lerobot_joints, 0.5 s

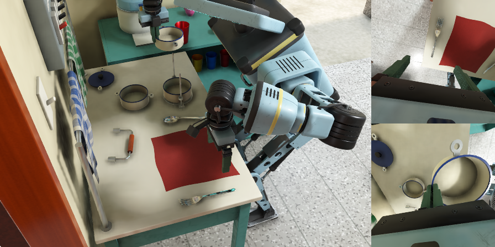R joints 155 50 -92 114 -63 101 -28, 428 -225 359, 0 0 -100, -100 -8 0, 3. L joints 26 109 27 113 116 -99 31, 395 431 344, 0 0 -100, 0 -100 0, 110. Torso joints 309. Base. Camera 662 1095 1145, -18 -70 -69, -96 28 -3
{"right_j1.pos": 154.8, "right_j2.pos": 49.9, "right_j3.pos": -92.4, "right_j4.pos": 113.9, "right_j5.pos": -62.7, "right_j6.pos": 101.2, "right_j7.pos": -28.2, "right_grip.pos": 3, "left_j1.pos": 26.3, "left_j2.pos": 109.4, "left_j3.pos": 26.9, "left_j4.pos": 112.7, "left_j5.pos": 115.6, "left_j6.pos": -99.2, "left_j7.pos": 30.7, "left_grip.pos": 100, "t1.pos": 309.0, "forward.pos": 0.0, "left.pos": 0.0, "turn_left.pos": 0.0}

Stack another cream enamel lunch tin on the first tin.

{"right_j1.pos": 154.2, "right_j2.pos": 36.3, "right_j3.pos": -93.3, "right_j4.pos": 110.8, "right_j5.pos": -61.7, "right_j6.pos": 94.9, "right_j7.pos": -10.6, "right_grip.pos": 0, "left_j1.pos": 26.1, "left_j2.pos": 109.4, "left_j3.pos": 26.9, "left_j4.pos": 112.9, "left_j5.pos": 115.5, "left_j6.pos": -99.1, "left_j7.pos": 30.8, "left_grip.pos": 100, "t1.pos": 310.6, "forward.pos": 0.0, "left.pos": 0.0, "turn_left.pos": 0.0}
